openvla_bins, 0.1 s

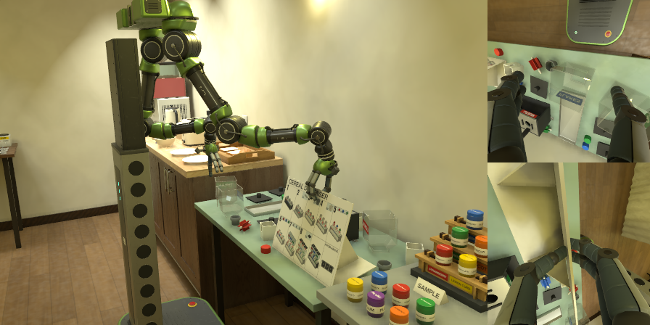R 263 125 1647, -32 95 4, -85 -27 -45, 0, tips 0 -8 143, 12 5 146, -12 5 146. L -144 46 2220, 17 98 -12, -35 18 92, 126, tips 0 75 145, 12 -74 147, -12 -74 147. Base. Camera 1494, -4 -98 -22

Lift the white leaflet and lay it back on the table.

124 124 125 128 128 128 1 128 128 129 128 128 128 128 128 128 128 128 128 128 128 128 255 128 128 128 128 128 128 128 128 128 128 128 128
